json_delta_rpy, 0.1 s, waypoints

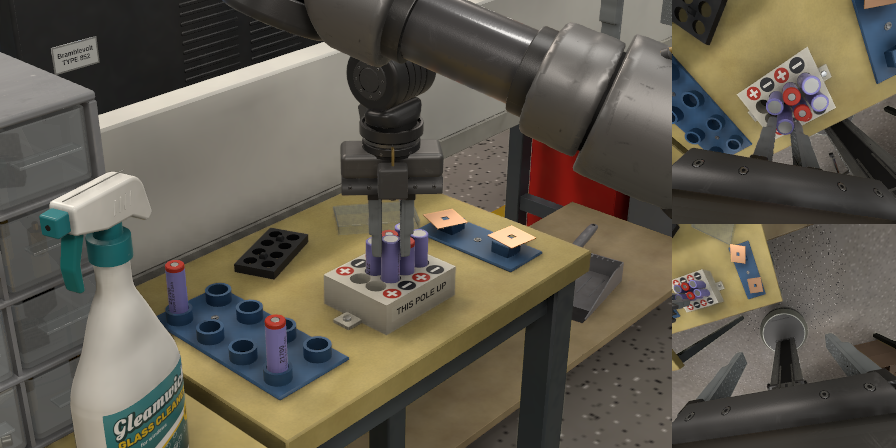R 377 -88 309, 0 0 -100, 0 -100 0, 110. L 492 198 89, -1 0 -100, -67 -74 0, 21. Camera -281 972 681, 66 -59 -46, -67 -74 -2

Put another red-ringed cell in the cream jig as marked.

{"right": {"position": {"x": -0.2, "y": 0.0, "z": 0.0}}, "left": {"position": {"x": 0.0, "y": 0.0, "z": -7.4}, "rotation": {"roll": -0.3, "pitch": -0.5, "yaw": 0.0}, "grip": 0.15}}
